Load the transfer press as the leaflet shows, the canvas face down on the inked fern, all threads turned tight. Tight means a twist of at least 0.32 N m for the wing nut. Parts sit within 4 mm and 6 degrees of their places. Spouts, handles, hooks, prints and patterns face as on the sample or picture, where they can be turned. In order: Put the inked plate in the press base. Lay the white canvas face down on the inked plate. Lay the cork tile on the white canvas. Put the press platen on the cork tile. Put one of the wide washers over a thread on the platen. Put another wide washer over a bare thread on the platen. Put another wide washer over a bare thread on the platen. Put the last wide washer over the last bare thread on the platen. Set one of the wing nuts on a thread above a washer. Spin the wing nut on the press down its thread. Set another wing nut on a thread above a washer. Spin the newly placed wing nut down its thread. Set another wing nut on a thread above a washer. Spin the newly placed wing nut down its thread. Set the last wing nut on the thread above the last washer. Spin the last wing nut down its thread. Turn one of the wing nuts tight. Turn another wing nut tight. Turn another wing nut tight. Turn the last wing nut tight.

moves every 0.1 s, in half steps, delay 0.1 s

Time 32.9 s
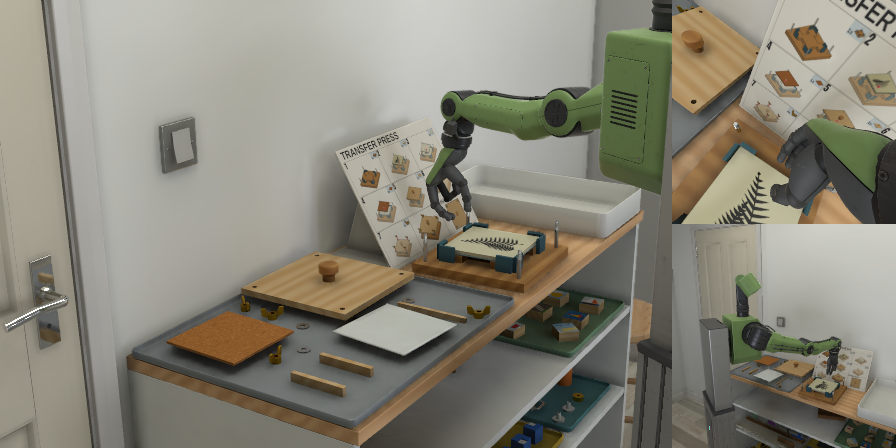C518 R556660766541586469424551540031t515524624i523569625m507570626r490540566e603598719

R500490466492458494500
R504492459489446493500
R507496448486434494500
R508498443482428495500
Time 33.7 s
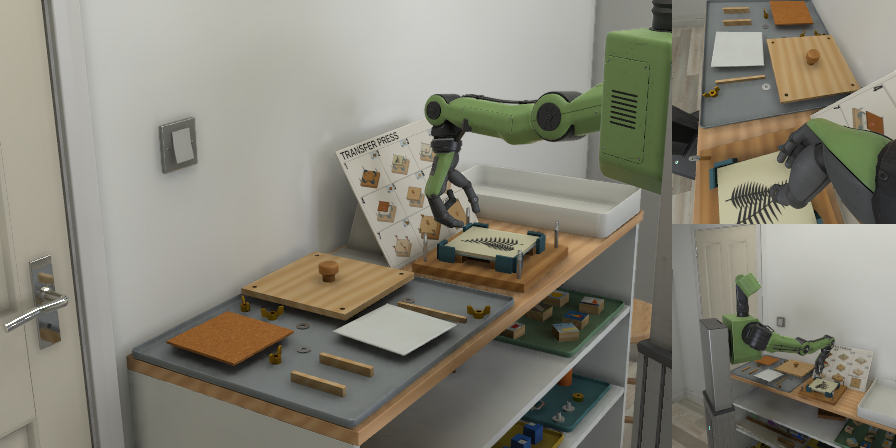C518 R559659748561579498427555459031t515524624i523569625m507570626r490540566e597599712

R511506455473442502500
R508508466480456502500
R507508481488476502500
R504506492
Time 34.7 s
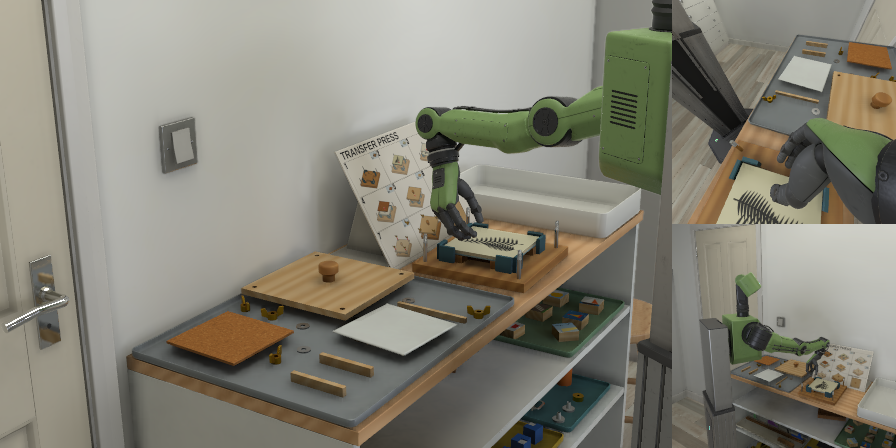C518 R561660740558581508449544426031t515524624i523569625m507570626r490540566e595601710

R498496507503506503500t500504501i500497501m500495500
R496490514508512504500
R498490521511520507500t500504500i500496500
R501492525513528509500t501508498i500496499m500496499
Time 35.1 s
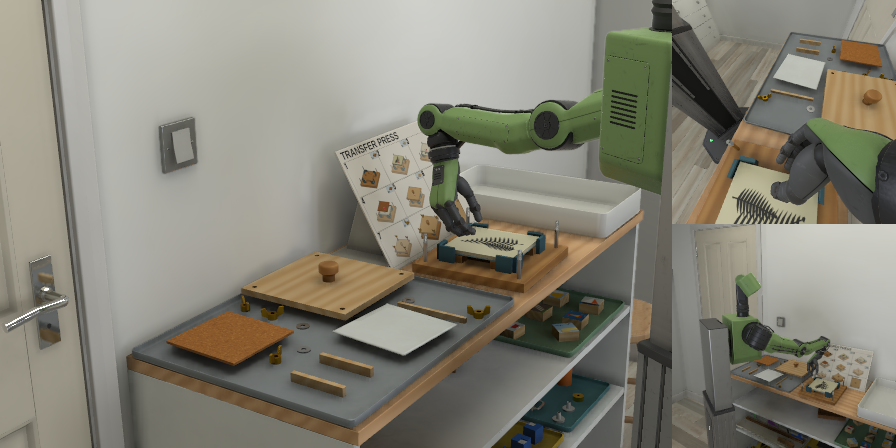C518 R560659742556582508442545432023t515528625i523566626m507565626r490540566e596604709

R509494529516534510500t500501500i500498500m500499500
R512494532518536509500
R520496531518538511500m500501500
R526496530518538511500
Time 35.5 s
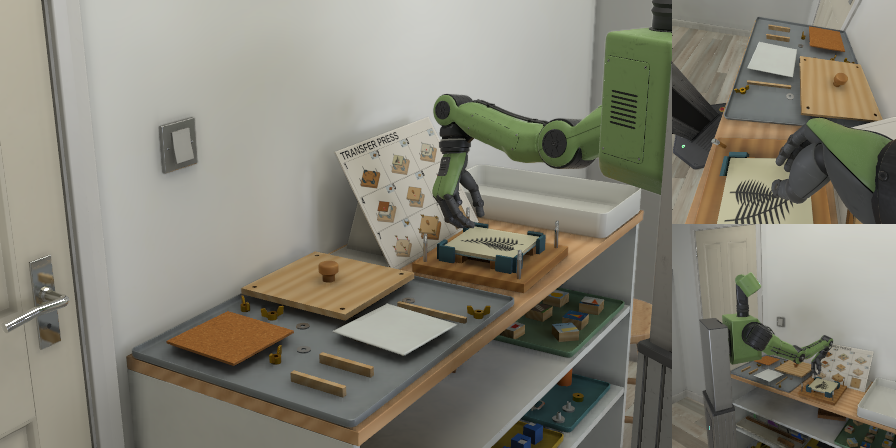C518 R563658748551586504424547456020t515529625i523565626m507564625r490540566e601613707

R533498525518538511500
R536496522516538512500
R544496520516538510500
R550496518516538510500
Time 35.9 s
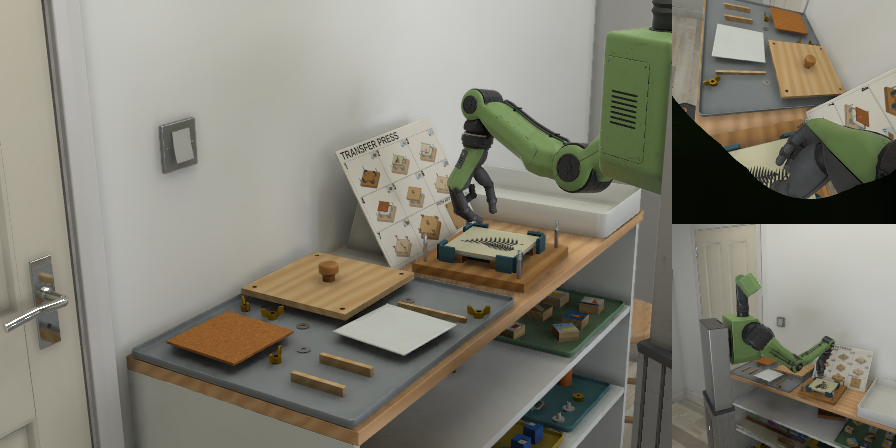C518 R570657753545590501412544485021t515529625i523564626m507564625r490540566e608624703

R559498513518538509500
R563496508518536509500
R571496505517536507500
R576494502516536505500
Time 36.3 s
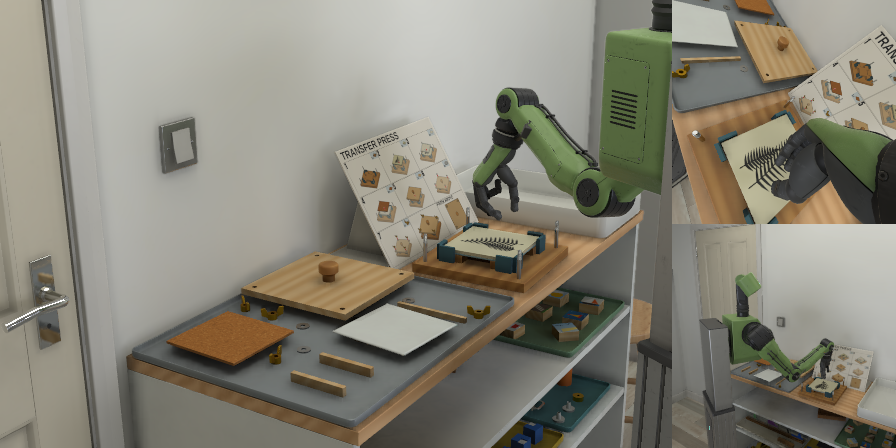C518 R583657755538592501409538515021t515529625i523564626m507564625r490540566e618635698

R584494495516536505500
R589494489518536505500
R595494483518536503500
R600494479519534500500
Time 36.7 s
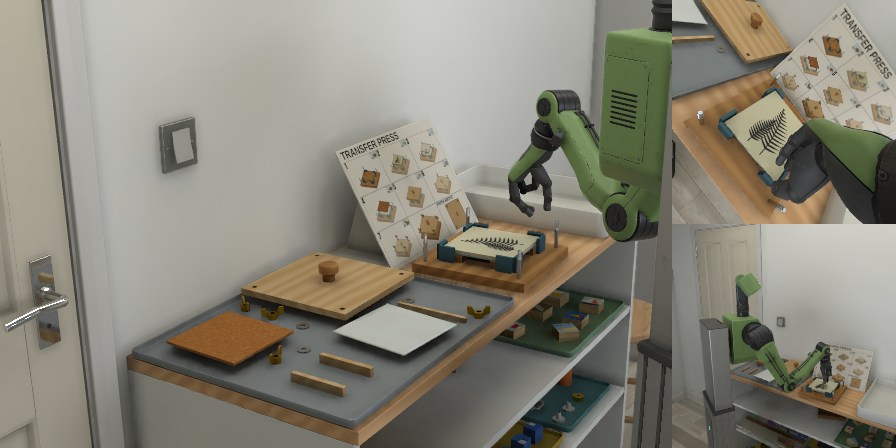C518 R601655752535594504415530544021t515529625i523564626m507564625r490540566e632644691

R606492471518532499500
R611492466520532496500
R617490458519530494500
R617490453518528490500
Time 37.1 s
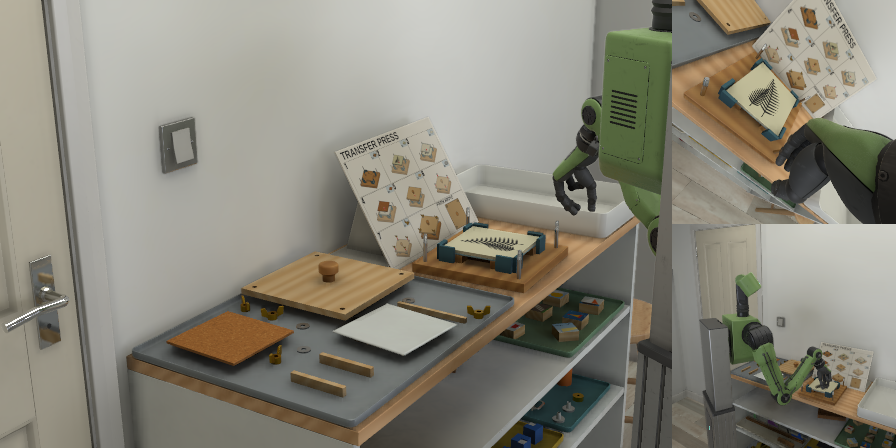C518 R624654745538592509428523566021t515529625i523564626m507564625r490540566e653651682

R606492457515522487500
R591494463512516486500
R569496479508508485500
R548496493504504486500
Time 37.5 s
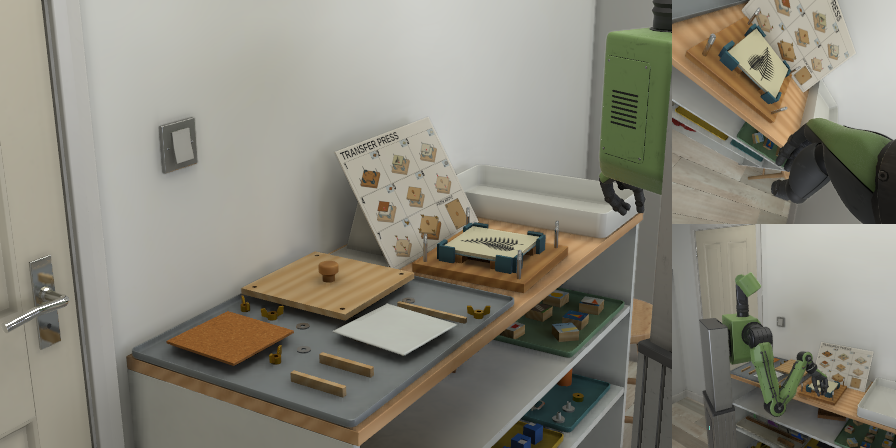C518 R644652738547587513439522576021t515529625i523564626m507564625r490540566e676650676

R525498501501502491500
hold
hold
R500498500
hold
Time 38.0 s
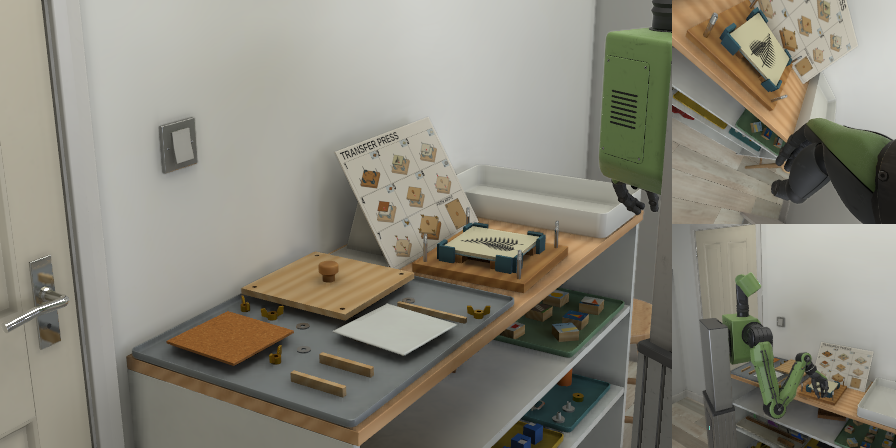C518 R647651738551585513440524577021t515529625i523564626m507564625r490540566e679649676

B500500504
B500500510
B500500519
B500500527
R498500501 B500500535
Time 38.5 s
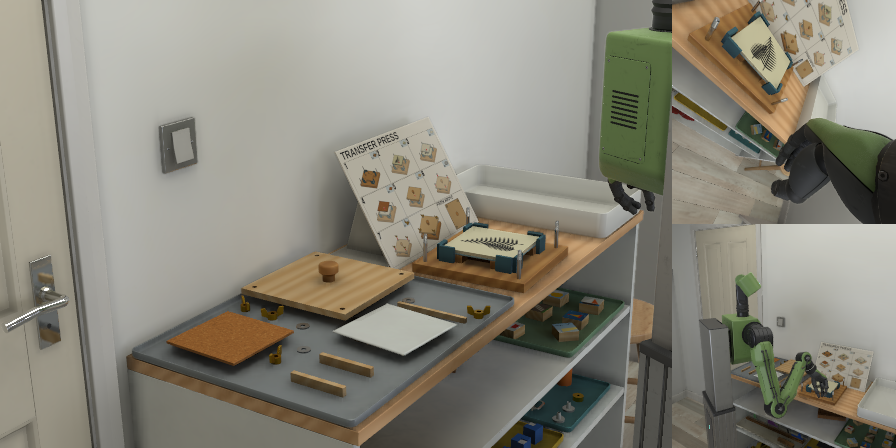C518 R643651738550585515438524574021t515529625i523564626m507564625r490540566e677649679

B500500541
B500500548
R498500501500498500500 B500500554
B500500560
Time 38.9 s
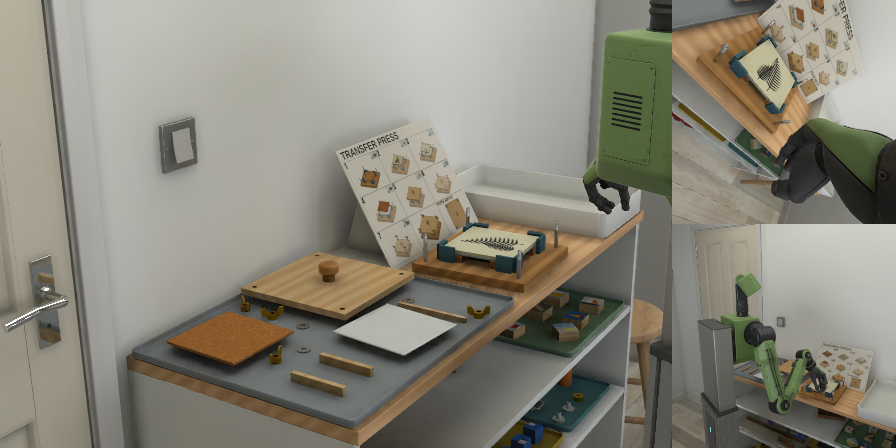C518 R628651740548585521429524566021t515529625i523564626m507564625r490540566e668649685

B500500565
B500500570
B500500575
B500500578
